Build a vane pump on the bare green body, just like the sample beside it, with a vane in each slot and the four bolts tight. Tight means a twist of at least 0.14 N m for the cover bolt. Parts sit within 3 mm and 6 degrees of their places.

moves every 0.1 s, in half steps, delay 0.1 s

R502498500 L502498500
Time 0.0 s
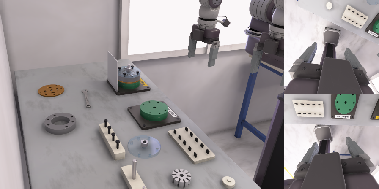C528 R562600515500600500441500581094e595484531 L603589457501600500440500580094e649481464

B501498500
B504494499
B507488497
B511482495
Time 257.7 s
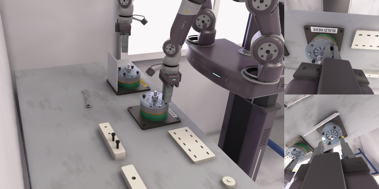C528 R486619587500600500492500600056e530509580 L535646515500600501522501402012e561525505

L504498499500550502500
L504498499500532500510
L504498499500514500508
L502498500
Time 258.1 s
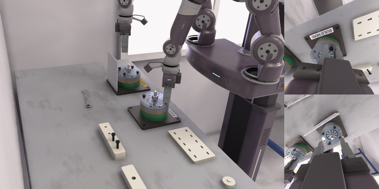C528 R486619587500600500492500600056e530509580 L535646515500600501489501401022e561525505

hold
L502500498500492500500
L502498498500476500500
L502498500500454500500
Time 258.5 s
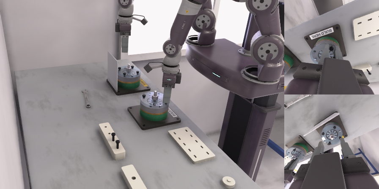C528 R486619587500600500492500600056e530509580 L535646515500600501493501400020e561525505

L504498499500428500500
L504498499500408500500
L502498500502396500500
L502500500502392500500
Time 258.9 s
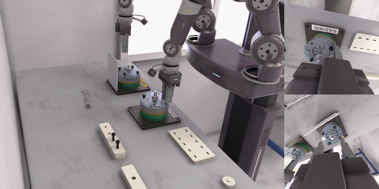C528 R486619588500600500492500600056e530509580 L535646515500600500548500412020e561525505

L502500498500392500500
L502498500500390500500
L504498499502388500500
L504498499502390500500
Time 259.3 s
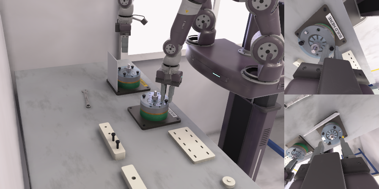C528 R486619587500600500492500600056e530509580 L535646515499600500597501476020e561525505

L502498500502390498500
L502498500502390498500
L504500497500390500500
L504500497500392500500
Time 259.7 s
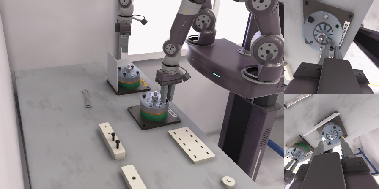C528 R486619587500600500492500600056e530509580 L535646515500600501584500555020e561525505

L504498499502390500500
L502498500502390500500
L502498500502392500500
L502498500502390500500
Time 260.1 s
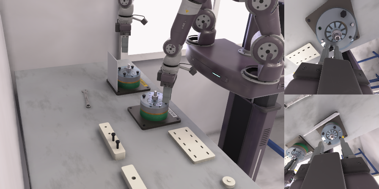C528 R486619587500600500492500600056e530509580 L535646515500600500516500599020e561525505

L502498500502390500500
L502500500502390500500
L502500500502390500500
L504498499502392500500
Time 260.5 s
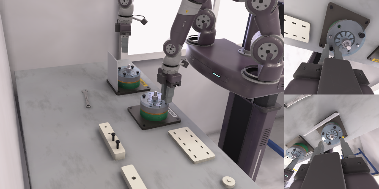C528 R486619587500600500492500600056e530509580 L535646515500600501438499579020e561525505

L504498497500392500500
L502498498500390500500
L502498500502390500500
L502498500502402500500
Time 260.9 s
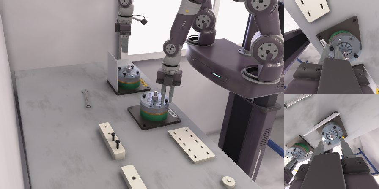C528 R486619587500600500492500600056e530509580 L535646515500600500400500508020e561525505

L502498500502426500500
L502498500500452500500
L502500500500478500500
hold
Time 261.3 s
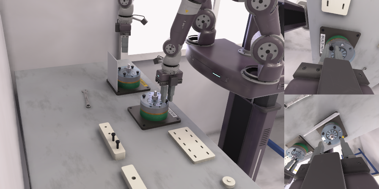C528 R486619587500600500492500600056e530509580 L535646515500600500408500461020e561524505

hold
hold
L504498497500502500480
hold
hold
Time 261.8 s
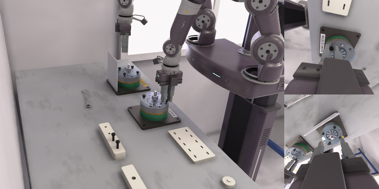C528 R486619587500600500492500600056e530509580 L535646515500600501408500460012e561525505

L502498500
L502498500500512500500
L502498500500534502500
L502498500500562502500
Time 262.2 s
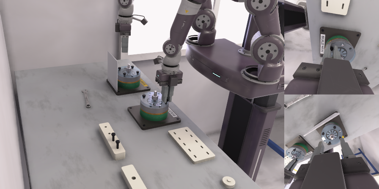C528 R486619587500600500492500600056e530509580 L535646515500600501406500467012e561525505

L502498500498588500500
L502498500498606500500
L502498500500610502500
L502498500500610502500
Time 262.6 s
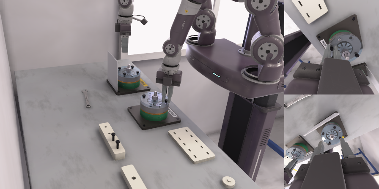C528 R486619587500600500492500600056e530509580 L535646515500600500406500534012e561525505

L502498500498610502500
L502498500498612500500
L502498500498612500500
L502498500500610500500
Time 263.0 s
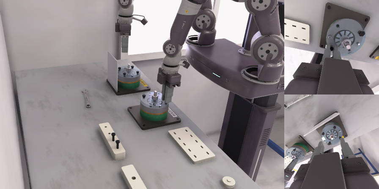C528 R486619587500600500492500600056e530509580 L535646515500600500462500593012e561525505

L502498500500608502500
L502498500498608502500
L502498500498610502500
L502498500498612500500
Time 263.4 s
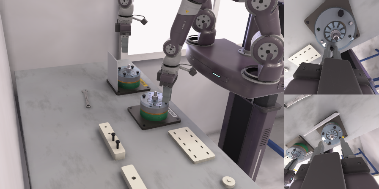C528 R486619587500600500492500600056e530509580 L535646515500600501543499590012e561525505

L502498500498610500500
L502498500498612502500
L502498500498610502500
L502498500498610502500
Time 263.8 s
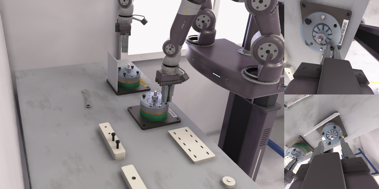C528 R486619587500600500492500600056e530509580 L535646515500600500596500529012e561525505

L502498500500612502500
L502498500500602502500
L502498500500588502500
L502498500500570502500
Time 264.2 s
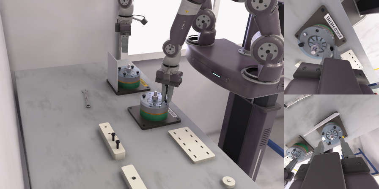C528 R486619587500600500492500600056e530509580 L535646515500600501588500453012e561525505

L502498500500552502500
L502498500500538502500
L502498500500532502500
L502498500500532502500
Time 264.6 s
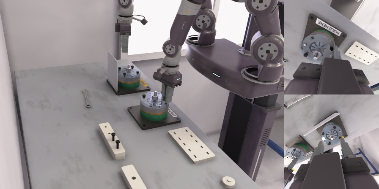C528 R486619587500600500492500600056e530509580 L535646515500600501565500424012e561525505

L502498500500532502500
L502498500500530502500
L502498500500532502500
L502498500500532502500
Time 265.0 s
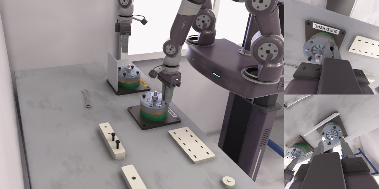C528 R486619587500600500492500600056e530509580 L535646515500600501545501411012e561525505

L502498500500532500500
L502498500500526500500
L502498500500494500500
hold
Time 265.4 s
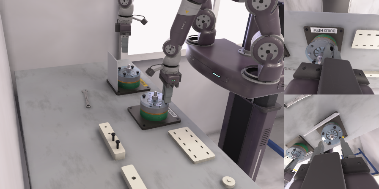C528 R486619587500600500492500600056e530509580 L535646515500600501528501404012e561525505

hold
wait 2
L502498500500506502500
L502498500500514502500
L502498500500520500500
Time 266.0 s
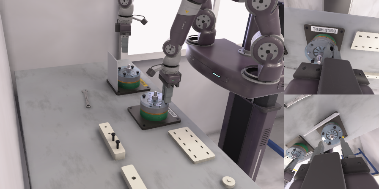C528 R486619587500600500492500600056e530509580 L535646515500600501532501405012e561525505

L502498500500520500500
L502498500500514500500
hold
hold
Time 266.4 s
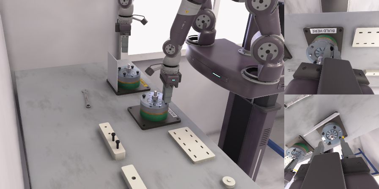C528 R486619587500600500492500600056e530509580 L535646515500600500521500402012e561525505

L502498500500502502510
L502498500500502502508
hold
hold
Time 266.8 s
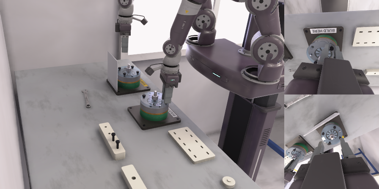C528 R486619588500600500492500600056e530509580 L535646515500600500520501402020e561525505

L504496497
L503480495
L499462494500496500504
L487460480500476500500
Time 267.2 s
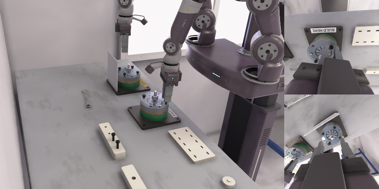C528 R486619587500600500492500600056e530509580 L535643514500600501520501402021e562524505

L470466464502450500500
L456484453502424498500
L446498444500406498500
L443508436500396500500
